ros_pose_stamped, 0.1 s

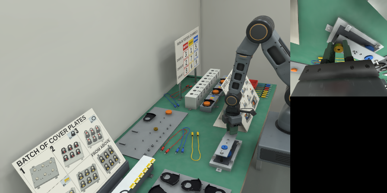R 330 1 91, 0 -1 -100, -63 77 0, 25. Base. Camera 70 1154 878, 49 -75 -44, -86 -50 -11
pose: {position: {x: 0.3299, y: 0.0010, z: 0.0912}, orientation: {x: 0.337, y: -0.942, z: 0.003, w: 0.003}}
gripper: {position: 0.0247}
base: {forward: 0.0000, left: 0.0000, turn_left: 0.000}

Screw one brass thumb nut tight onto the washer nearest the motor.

pose: {position: {x: 0.3300, y: 0.0011, z: 0.0901}, orientation: {x: 0.108, y: -0.994, z: 0.002, w: 0.004}}
gripper: {position: 0.0130}
base: {forward: 0.0001, left: 0.0000, turn_left: 0.000}
